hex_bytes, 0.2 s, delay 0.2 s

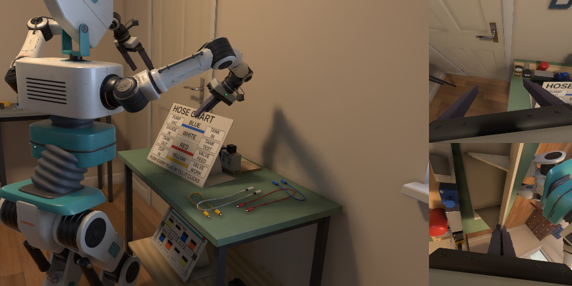R -53 322 1569, -68 72 16, -66 -50 -56, 3. L -327 170 1823, 40 79 45, 75 0 -67, 128. Base. Camera 551, 1 27 96, 100 -5 0

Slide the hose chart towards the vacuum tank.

7818B08A98187E6820FFF800800800800800800000800800800
